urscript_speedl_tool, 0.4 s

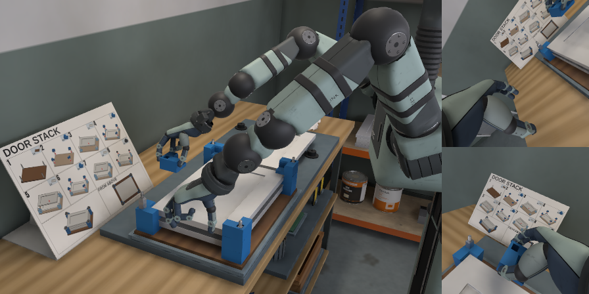R -119 523 1083, -23 88 -42, -89 -2 45, 46, tips 12 10 104, 20 68 105, 5 69 105, -9 36 47. L -40 500 750, 0 100 0, 95 0 -30, 63, tips 12 -1 105, 20 -76 105, 5 -77 106, -8 -33 55. Base. Camera 716, 1 41 91, 100 -3 0

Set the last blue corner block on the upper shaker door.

speedl(in_tool([0.000, 0.000, 0.000, 0.00, 0.00, 0.00]), a=5) # right
rq_move(154) # right
set_thumb([0.000, 0.000, 0.000]) # right
set_index([0.000, 0.000, 0.000]) # right
set_middle([0.000, 0.000, 0.000]) # right
set_ring([0.000, 0.000, 0.000]) # right
speedl(in_tool([0.000, 0.000, 0.000, 0.00, 0.00, 0.00]), a=5) # left
rq_move(57) # left
set_thumb([0.000, 0.000, 0.000]) # left
set_index([0.000, 0.000, 0.000]) # left
set_middle([0.000, 0.000, 0.000]) # left
set_ring([0.000, 0.000, 0.000]) # left
set_base([0.057, 0.216, -0.004])
